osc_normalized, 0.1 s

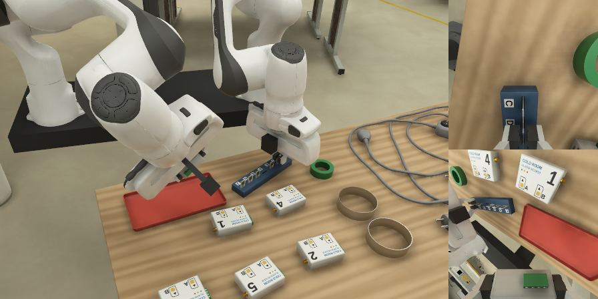R 674 1 147, -45 38 -81, 31 -78 -54, 55. L 560 242 39, -3 5 -100, 86 51 0, 7. Camera 1254 -74 610, -78 20 -59, 23 97 1

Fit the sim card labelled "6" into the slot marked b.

[0.000, 0.000, 0.000, 0.000, 0.000, 0.000, -0.12, 0.000, 0.000, 0.000, 0.000, 0.000, 0.000, 1.00]
